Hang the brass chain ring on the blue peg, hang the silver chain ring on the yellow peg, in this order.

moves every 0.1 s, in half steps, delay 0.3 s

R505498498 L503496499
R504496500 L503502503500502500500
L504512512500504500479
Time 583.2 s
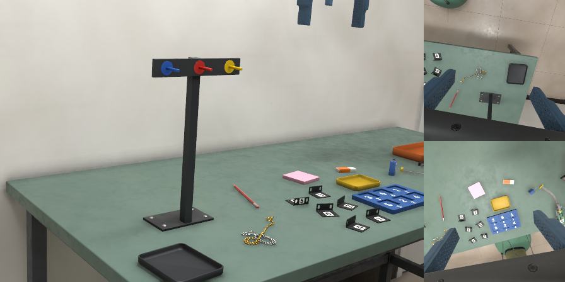C514 R593504663500600500584500555110e715468627 L549513486500600500416500445110e593476368

L500530526500508500500
L498548542500512500479
L498564558500516500500
L497574566500518500479
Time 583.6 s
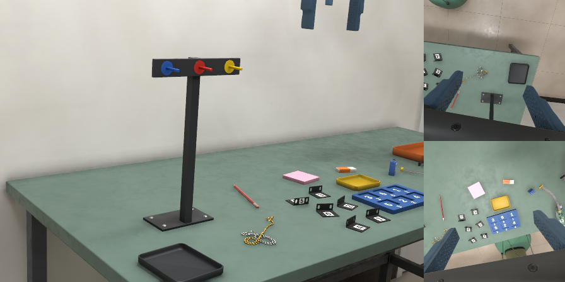C514 R593504663500600500584500555110e714468627 L549517489500600500415500448089e590478370

L498580568502518501500
L497582570502518501500e429538564
L498574564502516501480e429550564
L500566558502516501500e433556559
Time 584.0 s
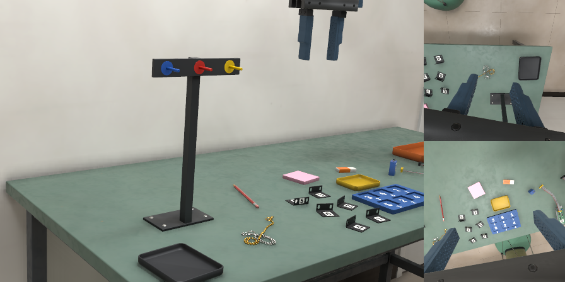C514 R593504663500600500584500555110e714468627 L547533502501600499409500459048e576485379

L500562554502514501500e448532559
L498562553502514501500e471474566
L498560553502514501500e489426573
L499560556501514503500e496406589
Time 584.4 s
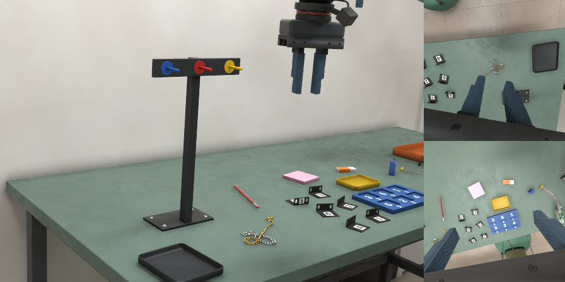C514 R593504663500600500584500555110e715467627 L546549516501600500405500470028e564493391

L499566560501514503500e498400611
L497572566502516501500e495408628
L494574567502516501500e480452623
R502498496 L494578567502518501500e464496615
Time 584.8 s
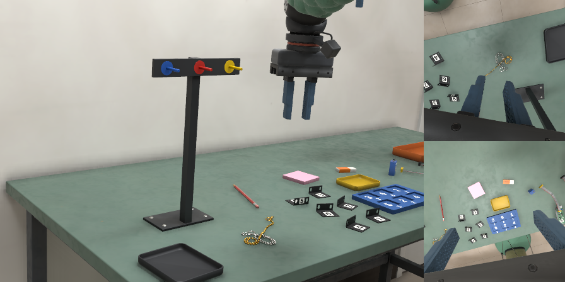C514 R594504663500600500584500555110e715467627 L545564528500600499402500480028e564474408

L494580567503518499500e458518613
L493578569502518501500
L497578570502518501500
L497582570502518501500
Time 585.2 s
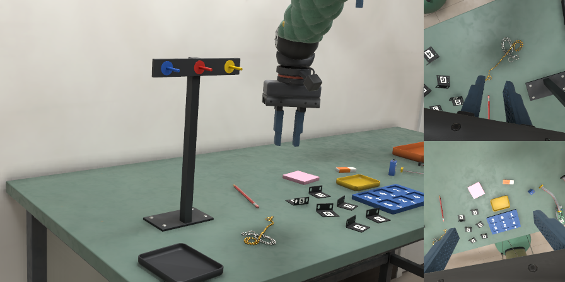C514 R593504663500600500584500555110e715467627 L543581543501600499400500493028e559468431

L499582560502518501500
L499582545502518501500
L498574525502518501500
L500566511502518501500
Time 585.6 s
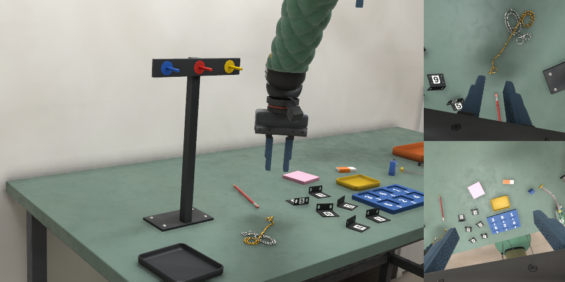C514 R594504663500600500584500555110e715467627 L542600557501600499400501507028e552474452

L501542503502512501500
L504524500501508503500e493518534
L504510500e496510531
hold
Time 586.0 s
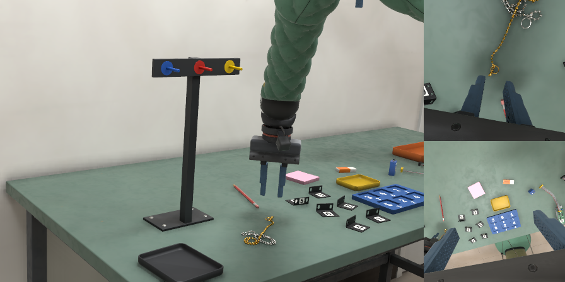C514 R593504663500600500584500555110e715467627 L541614561501600500402501518028e548481460

L501496498500500500500
L501496498
hold
L503500499
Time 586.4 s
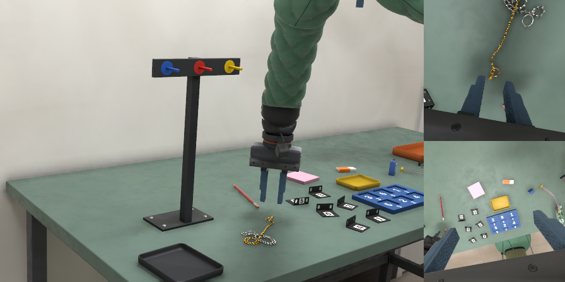C514 R594504663500600500584500555110e715467627 L541616561500600500402500520028e548481462

L503506499
L503518499
L503526499
L502530496
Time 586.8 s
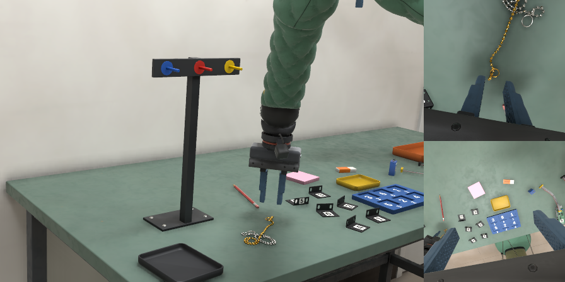C514 R593504663500600500584500555110e715467627 L541617561500600500402500520028e548481462

L502528496
L503522499
L503518499
L503510499500500500500
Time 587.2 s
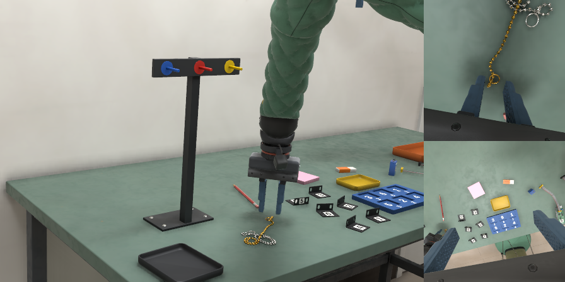C514 R593504663500600500584500555110e715467627 L541624561500600500402500520028e547484465

L503504499
hold
hold
L503498499500500500497
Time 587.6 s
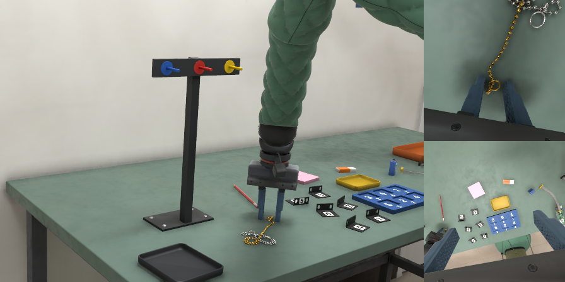C514 R593504663500600500584500555110e715467627 L541627561500600500402500520028e546486466

hold
hold
L503498499500500500497
hold
L503498499500500500497
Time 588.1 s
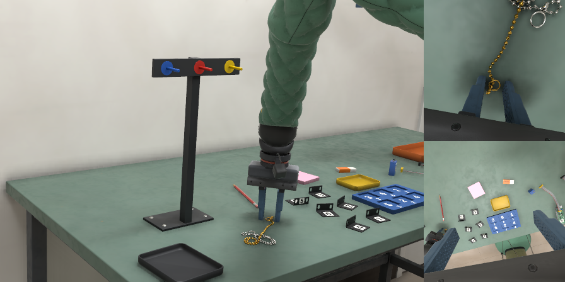C514 R593504663500600500584500555110e715467627 L541627561500600500402500520025e546486466

hold
L503498499500500500497
hold
L503498499500500500497
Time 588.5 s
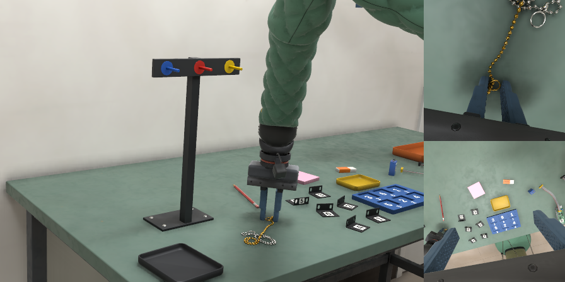C514 R593504663500600500584500555110e715467627 L541627561500600500402500520019e546486466

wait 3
L503492499
L503482497
L504460495505504504500
L507440494510510508500
